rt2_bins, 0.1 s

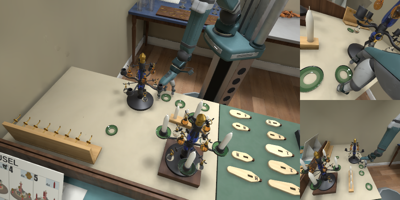R 491 252 28, -3 26 -97, 99 14 0, 49, tips 15 3 124, 15 90 126, 6 44 75. Base. Camera 833 932 785, -23 -64 -73, -96 26 8

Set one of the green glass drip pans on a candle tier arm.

0 128 129 126 128 128 128 126 128 128 128 128 128 128 128 128 128 128 128 128
